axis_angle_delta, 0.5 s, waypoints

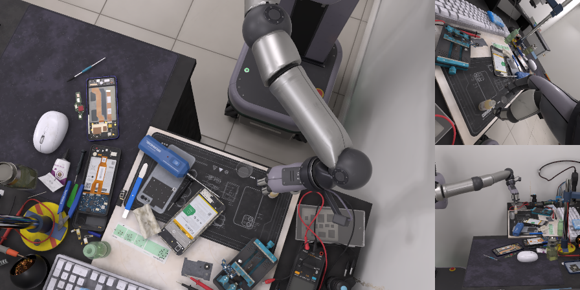R 579 58 99, 0 0 -100, 33 -95 0, 30, tips 13 18 105, 20 60 105, 5 60 105, -9 34 56. Camera 718 -20 912, -22 -9 -97, -35 94 -1

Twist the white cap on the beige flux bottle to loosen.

position: 0.1 0.1 -2.7; rotation: -0.32 -0.93 -0.20 0.1; gripper: 2.0; thumb: 0.0 0.6 -0.1; index: 0.0 -0.3 -0.1; middle: 0.0 -0.3 -0.1; ring: 0.0 0.0 -0.1
